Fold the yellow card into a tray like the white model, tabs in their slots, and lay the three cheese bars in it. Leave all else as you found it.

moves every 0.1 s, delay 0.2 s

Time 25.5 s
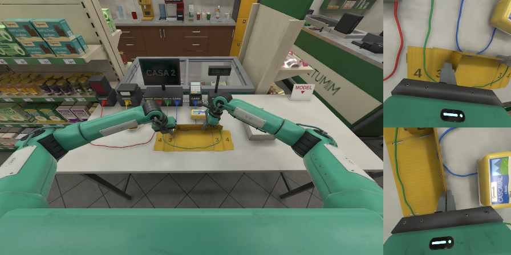C550 R516647370463593499498500600001e610600313 L474645359525595519597474502000e378594306 E500550

L516499512
L512499513
L507499512
L504499510
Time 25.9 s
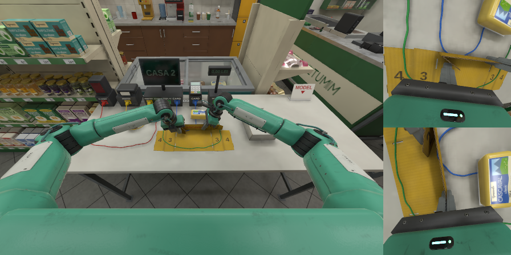C550 R516647370463593499499500600001e610600313 L483645363525595518597475502000e386595312 E500550

hold
hold
hold
L499498499
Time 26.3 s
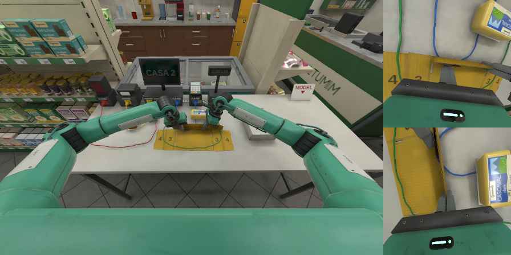C550 R517647370463593500500500600001e610600312 L485645367525595518597475502000e390595314 E500550

L494498493
L486499485
L473500481
L463500482500500499500
L457500490500500497500
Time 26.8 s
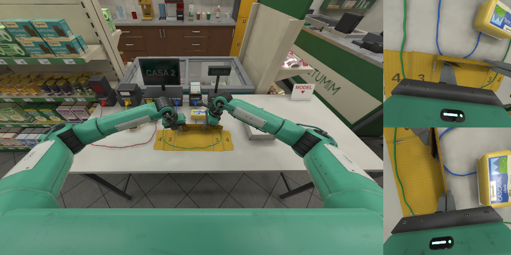C550 R516647370463593499499500600001e609600312 L481645363525595518597474502000e383595309 E500550

L455502497500500496500
L455503500500501494500e466491470
L456502501500501493500
L460502501500500493500
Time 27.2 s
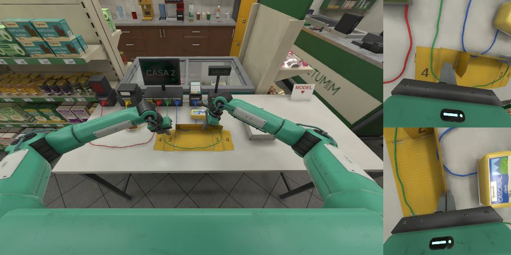C550 R517647370463593499499500600001e610600313 L465646359528594519596471502000e371593300 E500550

L465502500500500493500
L473501500500500495500
L482500500500500497500
L492500500
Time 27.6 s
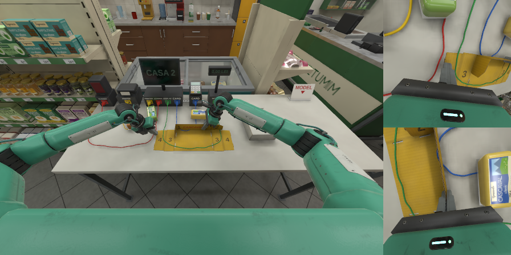C550 R517647370463593499499500600001e610600313 L447647360538590518592461502000e358589287 E500550

hold
L500499499
hold
R500499500 L501499499
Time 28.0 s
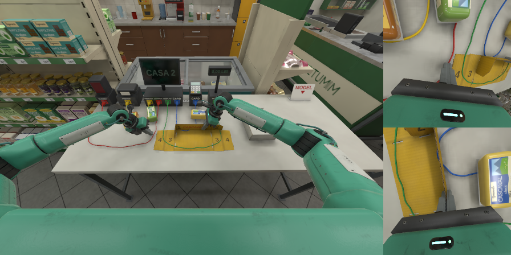C550 R517647370463593499499500600001e610600313 L442647360541589518591458502000e356588283 E500550

R501495500501500502500 L502501500500500499500
R501490499501500503500 L503502501
R501488499500500504500 L504502500
R501488499500500504500 L505501499
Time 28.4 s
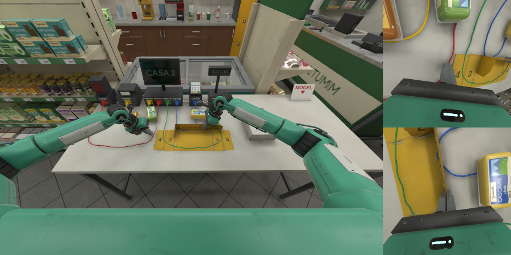C550 R517646370462592499499500600001e610600312 L442647360541589518591458502000e356588283 E500550

R501491499500500503500 L507500499
R500494499500500502500 L510499499
L511498499
L510498499
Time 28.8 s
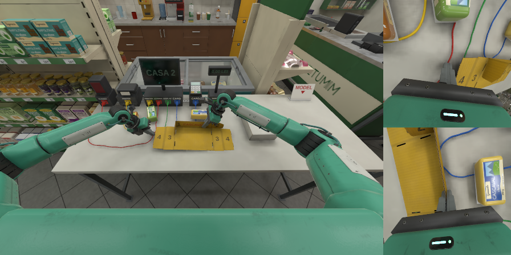C550 R517642370457590499499500600001e612599312 L444648360542589518590457502000e357589284 E500550

R501502499501500499500 L507495499
R500506499501500498500 L504492499
R500508499500500497500 L505488499
R500509499500500497500 L508486499
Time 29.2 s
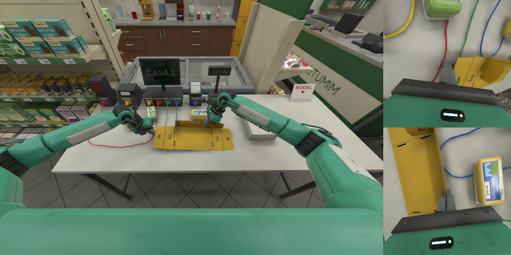C550 R517641370457590499499500600001e612599312 L448648360542589518590457502000e358590286 E500550

R500508499500500497500 L513483499
R500507499 L518481499
R500504499501500499500 L523479500
L525479500500500500510e513496519
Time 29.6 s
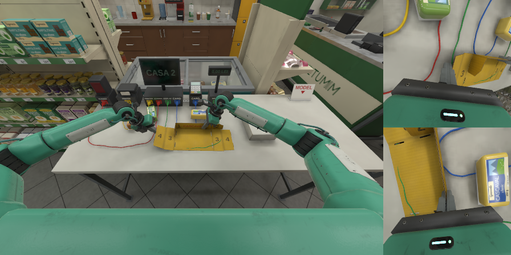C550 R517646370462593499499501600001e610600313 L452641360542589518590457502000e360589289 E500550

L526481499500500500508
L526486499500500500516
L525491499
L523495499500500500515
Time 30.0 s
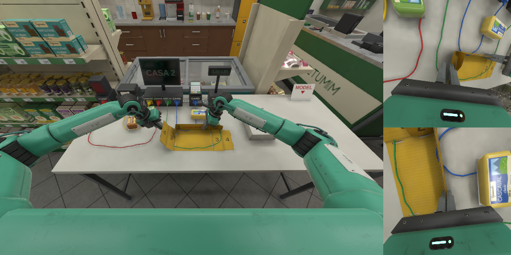C550 R517647370463593500499500600001e610600312 L461633361542589518590457502006e364588295 E500550

L520499499
R500499499500500500500 L517503499500500500509
L514507499
L512509499500500500507
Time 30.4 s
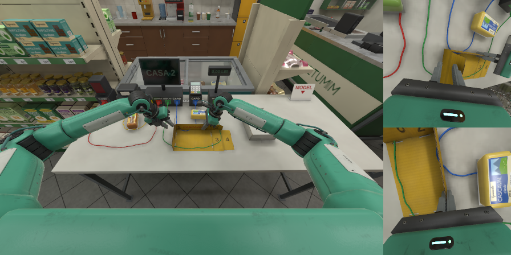C550 R516647370463593500499500600001e610600312 L471631361541589518591458502026e370589301 E500550

L512509500
L511507500
L508508499
L504510499500500502500
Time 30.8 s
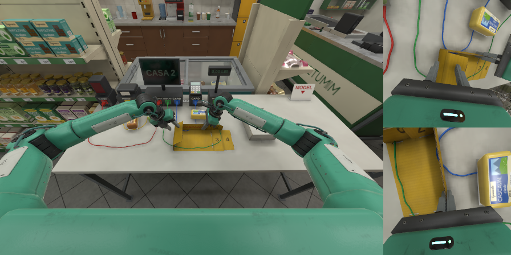C550 R517647370463593499499500600001e610600312 L477635361541589518591458502041e375592304 E500550

L502512499500500507500
L502513499500499512496
L502513499500500515500
L500513499500500516493
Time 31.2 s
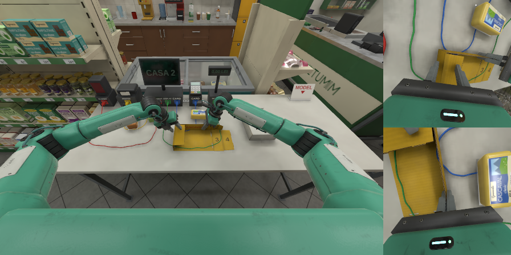C550 R516647370463593499499500600001e610600313 L479639361537591518592462502041e378593306 E500550

L498512499500500517500
L498511499500500517495
L497507499500500516500
L497504499500500514495
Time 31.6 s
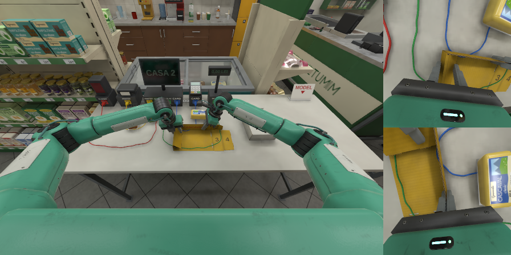C550 R516647370463593499499500600001e610600313 L479645361515597518599485502032e386592313 E500550

L496501499500500508500
L495500499500500502494
L494499499e496496499
L493499499
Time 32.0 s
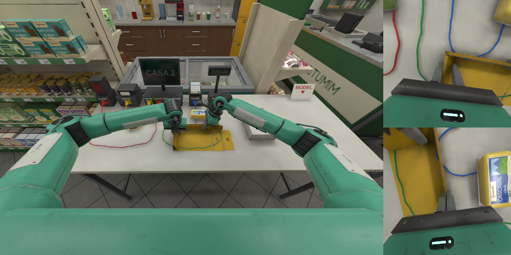C550 R516647370463593499499500600001e609600312 L477647361496598517600504502023e393590318 E500550

hold
L496499499
L497499499500499501491
L497499499500500501491
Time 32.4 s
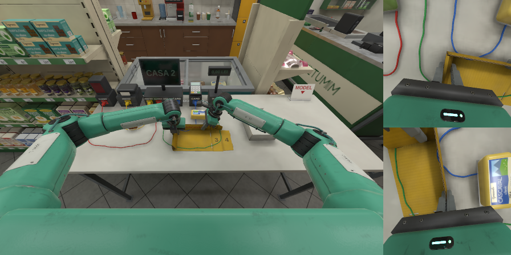C550 R516647369462593499499500600001e609600313 L476647361497598517600503502019e392589318 E500550

L497500499500500501493
L498500499500500502494
hold
hold
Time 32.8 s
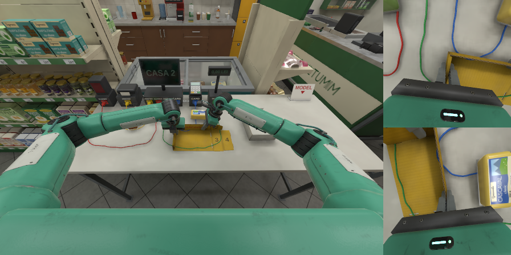C550 R516647370462593499499500600001e610600312 L476647361497598517600503502007e391589317 E500550

hold
hold
hold
hold
hold
hold
hold
hold
hold
L499500499500499501500
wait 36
L499499499500500501500
L499500499500500500500
L499502499500500499500
L499505499500499499500
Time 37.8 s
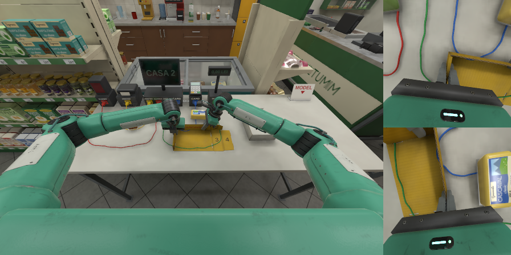C550 R516647370463593499499500600001e609600312 L476647361497598517600503502007e391589317 E500550

L499507499500499499500
L499509499500500499500
L499509499500500499500
hold
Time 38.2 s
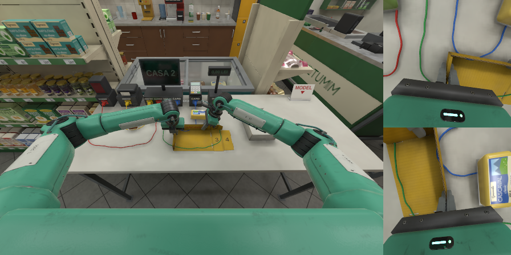C550 R516647370463593500499500600001e609600313 L476647361499598517600500502007e390590317 E500550

hold
R501500499500500500525 L499504499
R501497499 L499500499
R504486499
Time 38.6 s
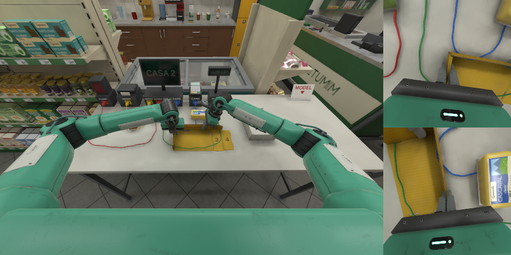C550 R516647370463593500499500600001e609600313 L476648361500598518600499502007e390590317 E500550

R508472499500501500500 L498499499
R512460500499507500500 L494499499
R514456502497515501500 L489499498
R512468503494525501500 L483499498
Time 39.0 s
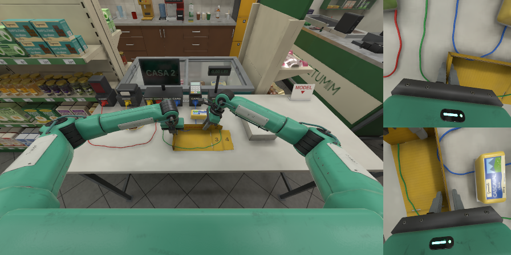C550 R518641370463593500500500600026e611597312 L475647361500598518600500502006e389590316 E500550

R508485504492533501500 L481500499
R505495505491536501500 L483500499
R505498505491536501474 L488500499
R505500504491536501500 L494500499
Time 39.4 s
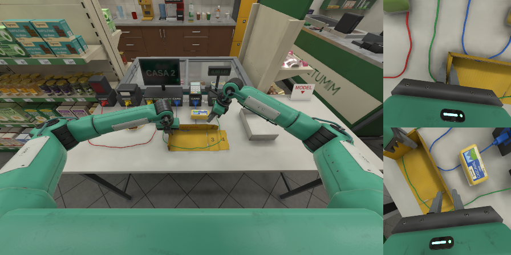C550 R523628371463593506535508593026e616593312 L469648361500598518600500502006e384589313 E500550

R505501504492536501500
R504503504492537501500
R504506504492537501500
R505513504491536501500
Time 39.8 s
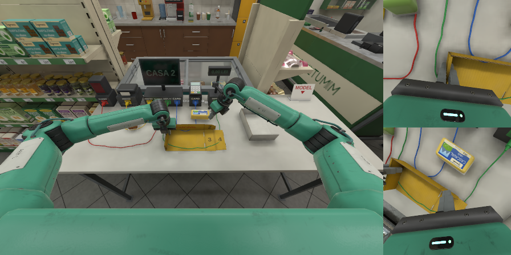C550 R526628374467593512577520560000e616594311 L465648361500598518600500502006e382589311 E500550

R505520504492534501500
R503530502495522501500
R501534499
R501526490500502500500
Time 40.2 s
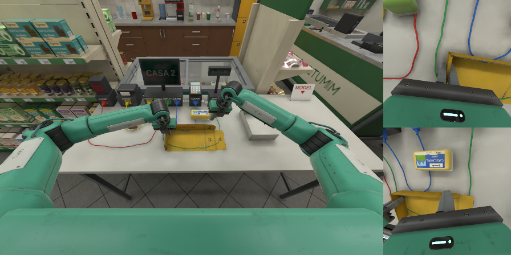C550 R528634376474595516596525508000e614598311 L465648361500598518600500502006e382589311 E500550

R501512481
R500503474
R495501469
R484500470
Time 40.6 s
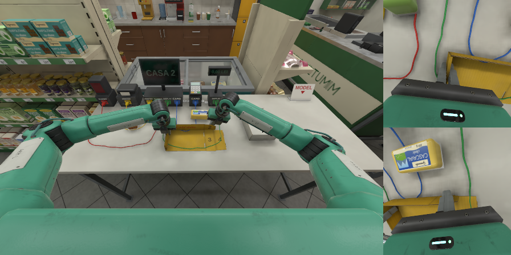C550 R528645372475595517597526501000e615603307 L465648361500598518600500502006e382589311 E500550

R473499474
R468499484
R469499494
R474499503
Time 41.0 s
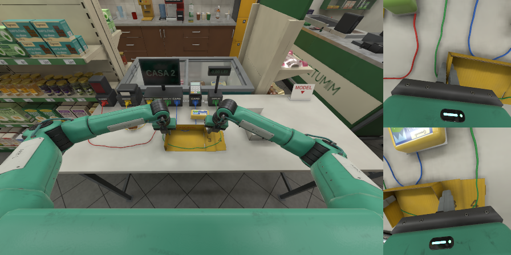C550 R522645361475595517597526501000e615605305 L465648361500598518600500501006e381589312 E500550

R479499509
R484499512
R489499513
R493499512
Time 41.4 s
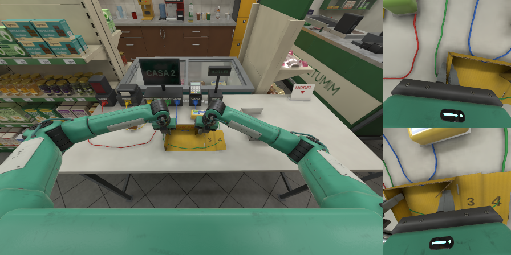C550 R511645361475595517597525501000e606607310 L466648361500598517600500502006e382589311 E500550

R496499509
R499499505
hold
R500499500
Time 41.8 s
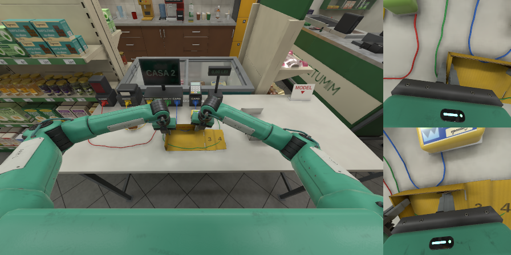C550 R507645366475595517597526501000e601607313 L465648361500598518600500502007e382589311 E500550

R501499498
R506499492
R514500485
R527500482
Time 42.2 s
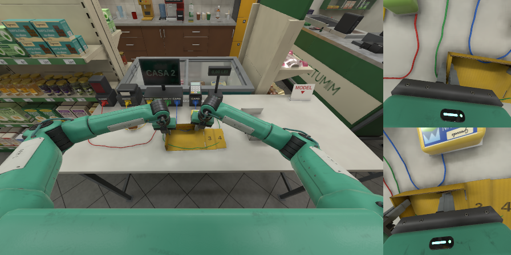C550 R507645367475595517597526501000e601607313 L465648361500598517600500503007e382589311 E500550

R538499483
R544500490500500502500
R545502498500500505500
R545502501500499507500
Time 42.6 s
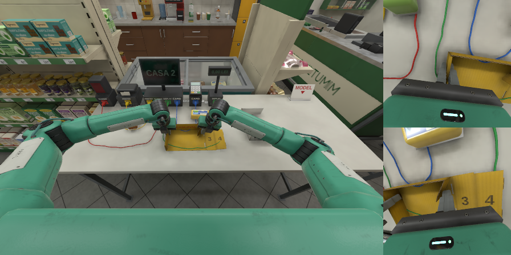C550 R518645360475595517597526501000e612606307 L466648361500598517600500502006e382589311 E500550

R544502502500499507500
R540502502500500507500
R534502501499500507500
R527501500500500505500
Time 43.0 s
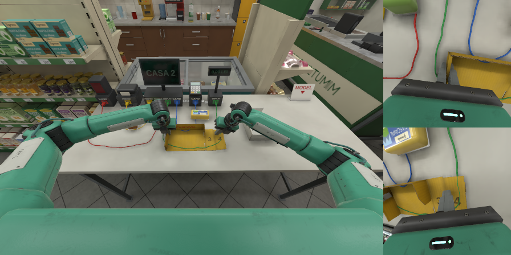C550 R537646360466592517594534502000e629604294 L465648361500598517600500502006e382589312 E500550

R519500501500500503500
R509501500
R502500500
hold
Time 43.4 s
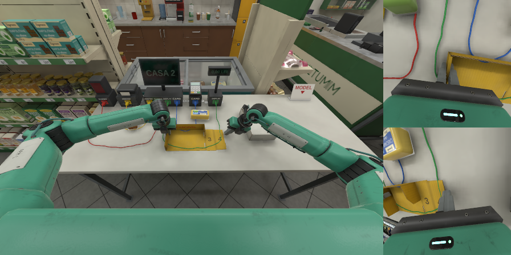C550 R549647361459590517591542501000e637601286 L465648361500598517600500502006e381589312 E500550

hold
R501499501 L499499499500500497500
R503501503500500501500 L499499499500500495500
R500501502 L498499500500500493500
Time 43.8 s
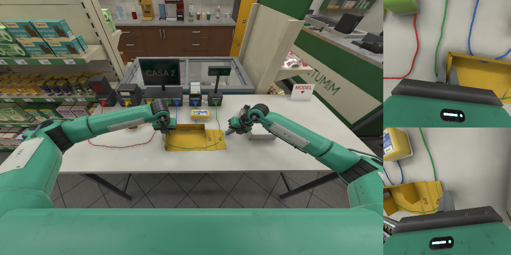C550 R550647361459590517591542501000e637601285 L465648361501598517600498502006e381589311 E500550

R497501500 L499499500500500493500
R493500499 L499499499500500495500
R490500499 L499499499500500497500
R489499499 L500499499500500498500
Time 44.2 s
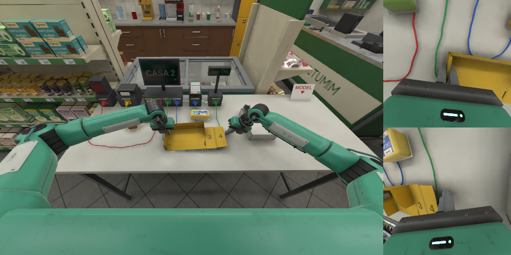C550 R550648362458589517590543501000e637602285 L465648361510598518599490502006e378590308 E500550

R491498499
R494495499 L500499499500500502500
R496492499 L500499499500500504500
R495488499 L501499499500500505500
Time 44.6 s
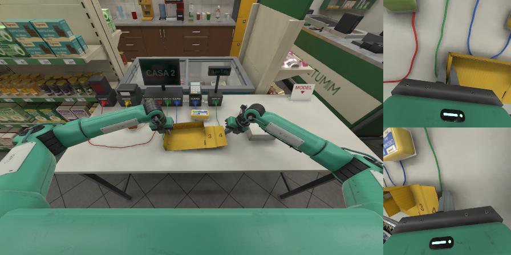C550 R546648362458589516590543501000e635603287 L465648361511598517599488502006e377590307 E500550

R492486499 L501499499500500506500
R486483498 L501500499500500506500
R482480498 L501500499500500505500
R478479499
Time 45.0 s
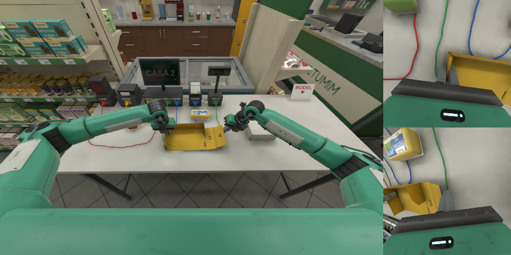C550 R543643362458589516590543501000e634602289 L465648361503598517600497502006e380589310 E500550

R475480499501500500510
R474482499501500500508
R474485498500500500507
R475490499
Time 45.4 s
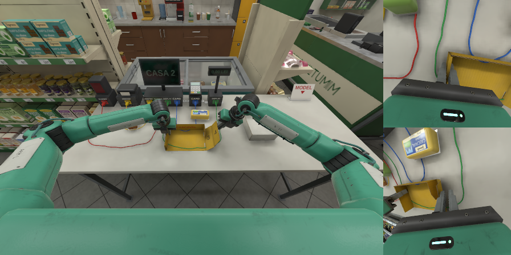C550 R534634362458589517590543501010e629601295 L465648361500598517600500502006e382589312 E500550

R477495499500500500519
R480500499
R483503499500500500510
R486507499
